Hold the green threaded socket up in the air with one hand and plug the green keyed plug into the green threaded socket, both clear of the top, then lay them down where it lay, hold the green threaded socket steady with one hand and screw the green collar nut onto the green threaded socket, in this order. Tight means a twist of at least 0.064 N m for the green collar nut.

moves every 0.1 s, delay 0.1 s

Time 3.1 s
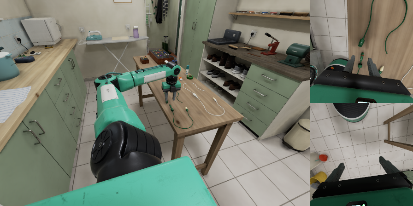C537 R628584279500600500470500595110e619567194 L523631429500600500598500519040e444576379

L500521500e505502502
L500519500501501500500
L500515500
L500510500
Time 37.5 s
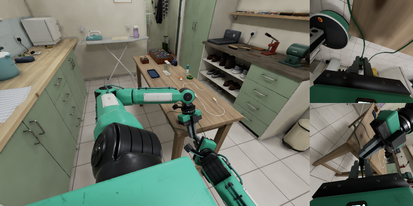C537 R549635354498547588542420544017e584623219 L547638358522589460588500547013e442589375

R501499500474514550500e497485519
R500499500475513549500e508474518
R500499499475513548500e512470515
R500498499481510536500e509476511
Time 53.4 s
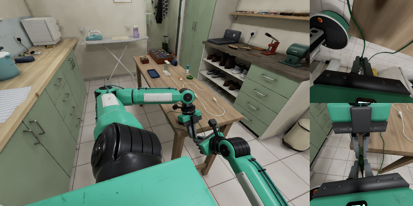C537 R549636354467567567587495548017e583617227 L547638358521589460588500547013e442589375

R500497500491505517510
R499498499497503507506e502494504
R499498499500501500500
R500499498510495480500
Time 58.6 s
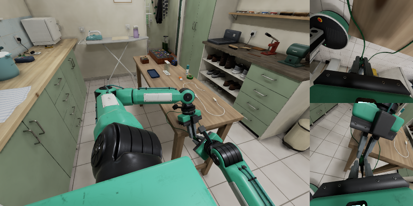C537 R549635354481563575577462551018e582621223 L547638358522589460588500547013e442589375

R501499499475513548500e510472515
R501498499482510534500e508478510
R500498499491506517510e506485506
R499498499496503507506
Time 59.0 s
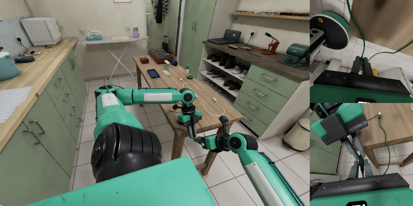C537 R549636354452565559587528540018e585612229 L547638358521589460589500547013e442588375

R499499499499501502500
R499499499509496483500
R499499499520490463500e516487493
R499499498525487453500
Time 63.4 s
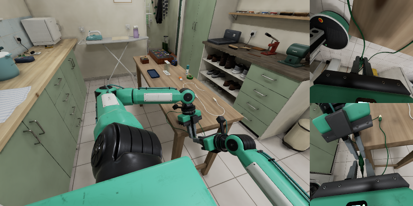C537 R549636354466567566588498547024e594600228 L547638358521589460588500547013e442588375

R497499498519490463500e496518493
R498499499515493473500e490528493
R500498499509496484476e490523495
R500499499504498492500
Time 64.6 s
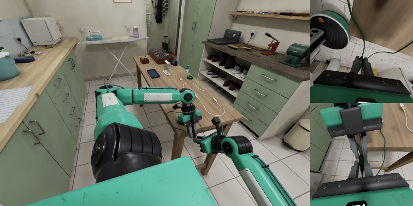C537 R549636354462567564589507546018e585614227 L547638358521589460588500547008e443588375

R500497499491505518500e504487506
R500497499496503508500
hold
R499498499
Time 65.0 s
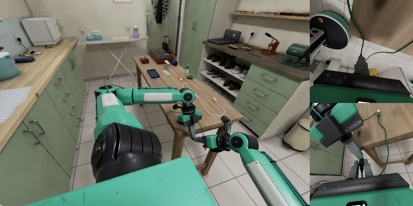C537 R549636354450564559587533537017e586610229 L547638358521589460588500547000e442588375

R499499499500500500500 L499499499
L500499499500500500528
hold
hold
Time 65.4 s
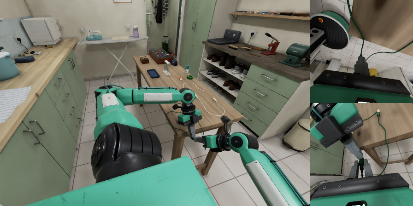C537 R549636354450564558587533537017e586610229 L547638358521589460588500547021e443588375

hold
hold
hold
L499501498502497496500
L499503497504493492500
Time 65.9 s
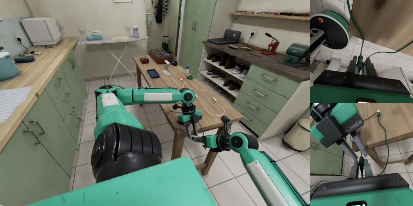C537 R549636354450564559587533537017e586610229 L547638358521589460588500547028e443588375

L499504496505490489500
L500504496506489488500
L500505497505490490500
L500503498504493492500
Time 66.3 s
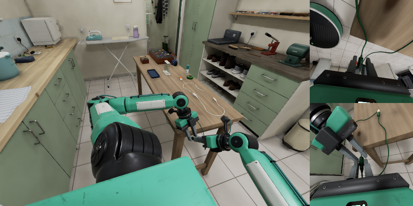C537 R549636354450564558587533537017e586610229 L547640357539587470580484557028e434600366

R500499499 L500502498503495494500
L500501498502496496500
hold
hold
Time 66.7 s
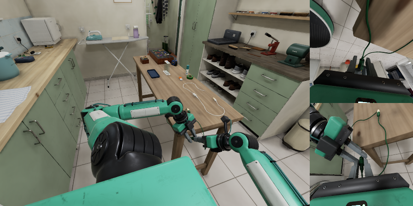C537 R549636354450564558587533537017e586610230 L547641357549584478573474563028e429605359

hold
L499499498500500500472
hold
L499499499
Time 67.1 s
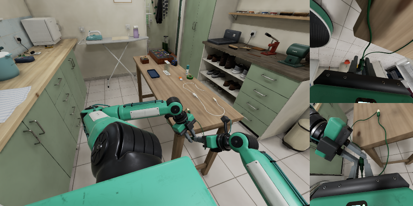C537 R549636354450564558587534537017e586610230 L547642357550584478573474564014e428606359

hold
Re504492501
Re513479501
Re518469502
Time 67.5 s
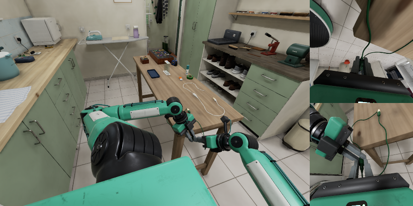C537 R549636354450564558586534537017e587609229 L547642357550584478573474564013e428606359

Re517465503
Re513464506
Re510464506
Re507465507
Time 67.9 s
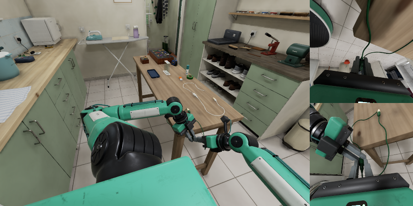C537 R549636354450564558586534537017e594595230 L547642357550584478572474564013e428606359

R501498499e505465506
Re502467508
R502498499499501501500e500473506
R502498499498503503500
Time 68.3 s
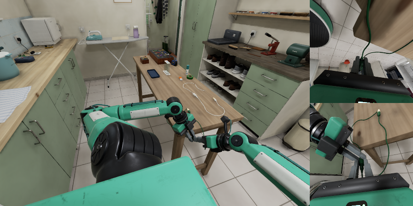C537 R549636354450564558586534538017e597580233 L547642357550584478572474564013e428606359

R502499499496505505500
R502499499496505507500
R502499499496505507500
R502499499496505506500
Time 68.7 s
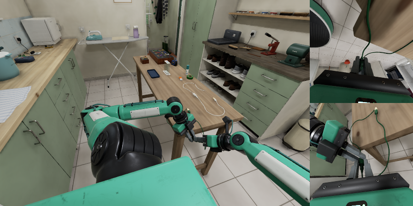C537 R549636354448563558585543531017e597577234 L547642357549584478573474564013e429605359

R502499499497504505500
hold
R502499499499501501500
hold
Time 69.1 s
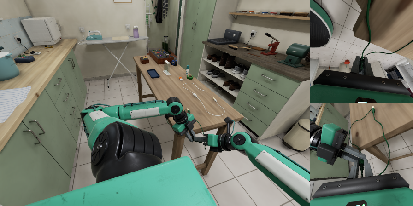C537 R549636355446562557584548527017e597579234 L547642357549584478573474564013e428606359

hold
R499499499500500500500
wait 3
R500499499500500500523
hold
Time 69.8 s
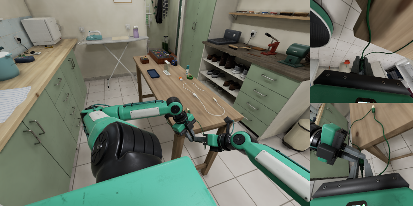C537 R549636355446562557583548527017e596578234 L547642357549584478573474564013e428606359

hold
hold
R501497498
R505490499500501500500
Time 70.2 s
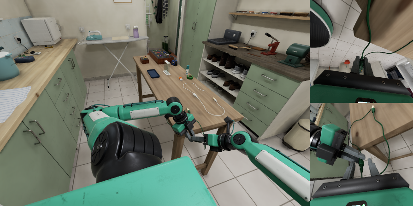C537 R549635355446562557583548527040e597578234 L547642357549584478573474564013e428606359

R510481499 L499499501
R512474492 L494499508
R514469484 L488499518501502500500
R514468477 L479498531504510503500
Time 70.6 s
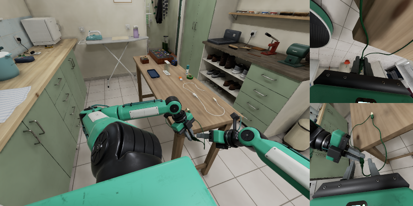C537 R555626352447562557584548526040e601572229 L545642361549584478573474563013e427606357

R513469474 L473496541507518506500
R512472475e516479477 L469495546509523509500
R510476478e513482481 L467495550510525510500
R507481483e509488484 L471494551510522510500
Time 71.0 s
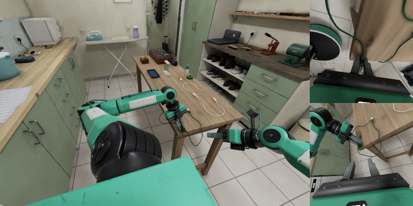C537 R560615343447562558584548526040e607564222 L534640378535590475589476538013e427601360

R505486487 L477494554510516510500
R502492493 L484494557510509509500
R500497497 L488494560509505508500
L490494561509503508500
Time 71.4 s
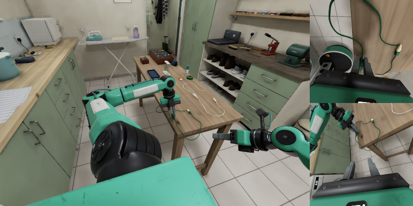C537 R562611338447562557584548526040e610561216 L525639402518597482598485515013e432592368

L490493561510502509500
L491493559510502508500e524470520
L491494556509502507500
L493497546508501506500
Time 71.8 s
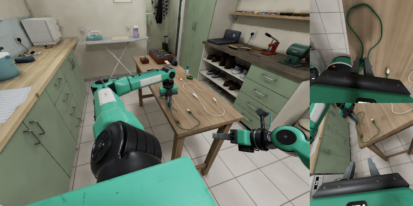C537 R562610338447562557584548526040e610560216 L521637428506600493599495510013e441581376

L495501534506501505500
L496507518
L498511506502500501500
L499512501
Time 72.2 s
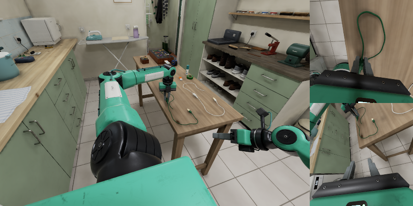C537 R562610338447562557584548526040e610560216 L519639441500600499600500509013e448573380

L499508499501500500517e503501501
L499503499
hold
hold
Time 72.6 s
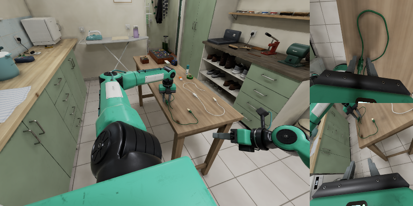C537 R562610338447562557584548526040e610560216 L519642441500600500600500509030e449574381

hold
hold
L499499498
L499496498500500500510
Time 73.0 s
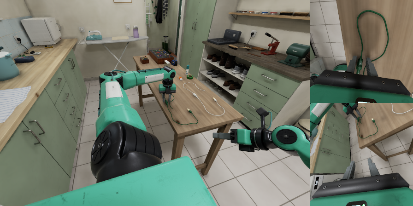C537 R562610338447562557584548526040e610560216 L519642441500600500600500509030e449574381

L499486498
L498473498
L492459495
L485451493
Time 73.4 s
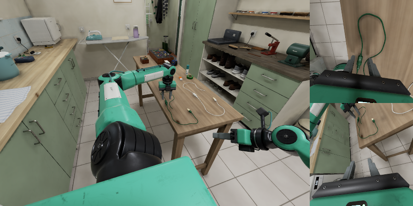C537 R562610338447562557584548526040e610560216 L518634441500600500600500509040e448575380

L483456493
L485466494
R500499499 L491481496
hold
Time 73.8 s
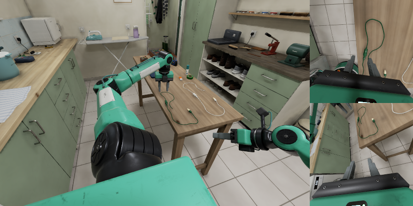C537 R562610338447562557584548526040e610560216 L512617439500600500600500509040e444581377

hold
hold
hold
hold
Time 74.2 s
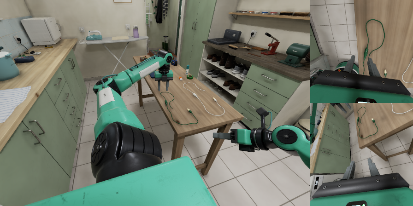C537 R562610338447562557584548526040e610560216 L512618439500600500600500509040e444581377

hold
hold
hold
hold
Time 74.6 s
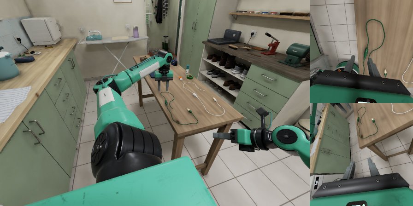C537 R562610338447562557584548526040e610560216 L512618439500600500600500509040e444581377

hold
hold
hold
hold
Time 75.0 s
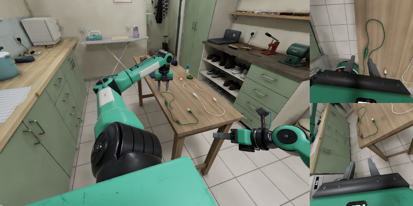C537 R562610338447562557584548526040e610560216 L512618439500600500600500509040e444581377

done
